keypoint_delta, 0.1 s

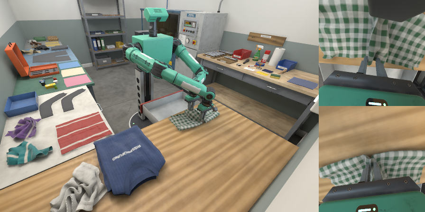R 341 683 834, -3 100 3, -87 -1 -50, 12. L 274 681 947, 2 100 -2, -87 1 -49, 25. Base. Camera 1555, 2 58 82, 100 -3 0

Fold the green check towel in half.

R500500500507500504493500496 L500500500 B500500500
